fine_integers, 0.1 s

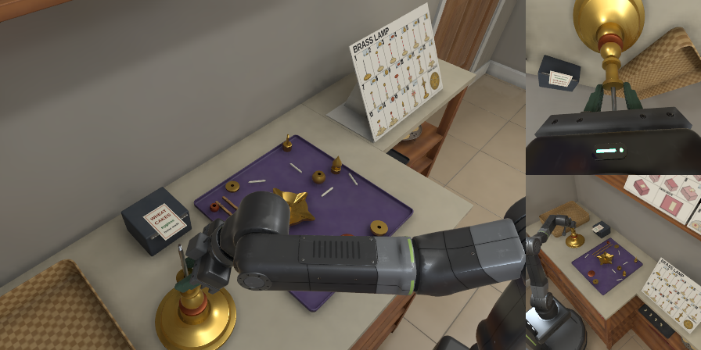R 608 273 173, 52 33 -79, -54 84 0, 37. Base. Camera 265 489 835, 43 -54 -72, -78 -63 1
60829,27250,17301,-6982,23927,2416,3694,0,0,0

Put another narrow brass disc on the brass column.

60826,27251,17127,-6974,23917,2434,5294,1,3,0
